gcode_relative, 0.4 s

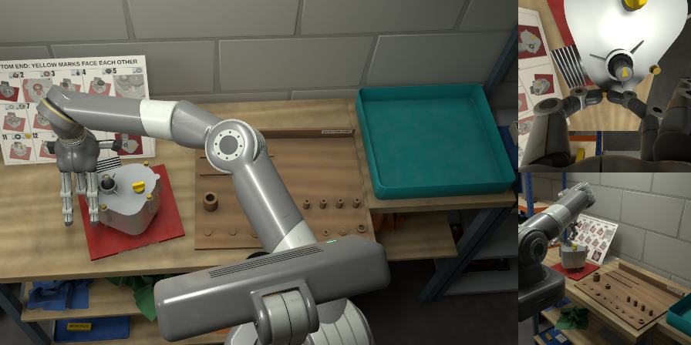R 625 434 167, 0 0 -100, -98 18 0, 5, tips 0 -15 158, 30 123 158, 0 13 161, -30 124 158. Base. Camera -229 240 1441, 52 -15 -84, -21 -98 4

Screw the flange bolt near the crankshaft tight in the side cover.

G91 G1 X0.0 Y0.0 Z-0.5 A0.0 B0.0 C-19.7 S0.0
M100 (thumb) 0.0 0.3 -1.0
M100 (index) 0.0 -5.0 4.1
M100 (middle) 0.0 -2.8 -2.3
M100 (ring) 0.0 -4.6 3.6
